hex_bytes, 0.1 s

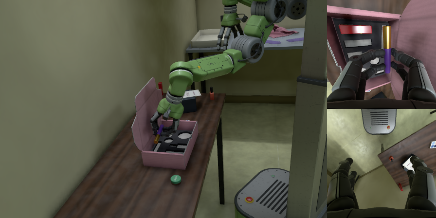R 284 385 1427, 0 100 0, -73 0 -68, 126, tips 18 -74 147, 18 74 147, -18 74 147, -18 -74 147. L -69 576 982, -35 93 11, -89 -37 27, 9, tips 18 26 147, 18 0 138, -18 3 137, -18 30 147. Base. Camera 673, -5 44 90, 99 12 0

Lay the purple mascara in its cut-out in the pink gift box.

80080080080080080000080080080080080080080080080080080080081680F816800800800FFF800800800800800800800800800800800800800800800
